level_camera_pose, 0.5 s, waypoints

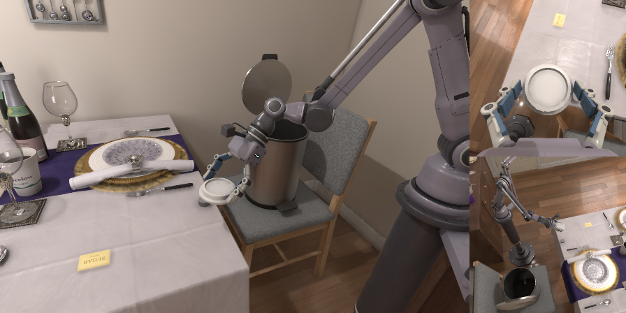R -17 387 520, -54 76 -36, -56 0 83, 95. Camera 504, 3 49 87, 100 -6 0
R496597380446576464444500583095

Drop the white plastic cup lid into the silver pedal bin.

R515595421435576492488499599089
